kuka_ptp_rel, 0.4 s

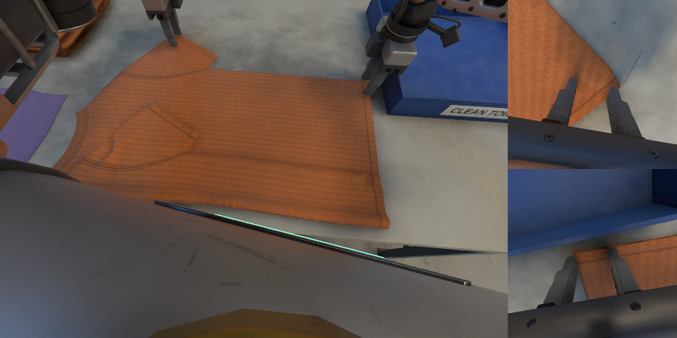R joints 90 22 -109 62 -81 73 -60, 562 -156 842, 0 0 -100, -99 -16 0, 39. L joints 82 24 -95 19 -85 81 -86, 608 371 841, 0 0 -100, 99 17 0, 38. Torso joints 381. Base. Head 14 66. Camera 98 15 1230, 40 10 -91, 25 -97 0

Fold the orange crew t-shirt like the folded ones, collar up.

R: PTP_REL {A1 -0.21, A2 -0.43, A3 -0.17, A4 -0.66, A5 -0.11, A6 0.20, A7 -0.24}
L: PTP_REL {A1 -0.35, A2 -1.58, A3 0.25, A4 -3.35, A5 0.32, A6 0.27, A7 -1.94}
